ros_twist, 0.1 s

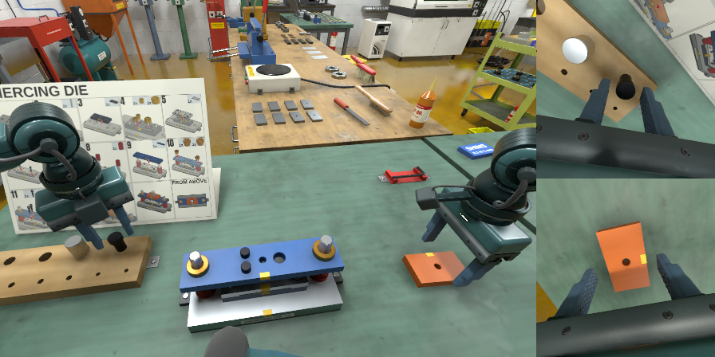R 306 -351 49, 0 0 -100, 100 -4 0, 76. L 421 228 67, 1 1 -100, 49 -87 0, 39. Base. Head -8 40. Camera 114 -12 426, 76 -11 -64, -14 -99 0

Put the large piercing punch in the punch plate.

right_twist: {linear: {x: 0.000, y: 0.000, z: 0.000}, angular: {x: 0.00, y: 0.00, z: 0.00}}
right_gripper: {position: 0.076}
left_twist: {linear: {x: 0.000, y: 0.000, z: 0.000}, angular: {x: 0.00, y: 0.00, z: 0.00}}
left_gripper: {position: 0.039}
cmd_vel: {linear: {x: 0.000, y: 0.000}, angular: {z: 0.00}}
head: {pan: 0.00, tilt: 0.00}
